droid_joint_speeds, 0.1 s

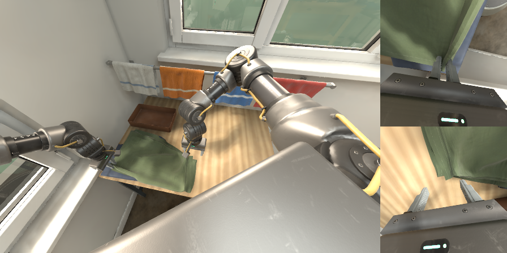R joints 89 22 -122 122 -62 -17 43, 384 -175 106, 0 0 -100, 59 81 0, 77. L joints 86 25 -123 89 -55 -3 27, 522 239 55, -1 0 -100, -81 59 1, 13. Torso joints 795. Base. Head -25 53. Camera 118 -32 723, 55 -26 -79, -42 -91 0

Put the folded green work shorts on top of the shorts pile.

[-0.01, -0.01, 0.00, -0.02, 0.00, 0.00, -0.01, 0.30, -0.01, 0.02, 0.01, 0.05, 0.02, -0.06, 0.02, 0.69, 0.000, 0.000, 0.000, 0.00, 0.00, 0.00]
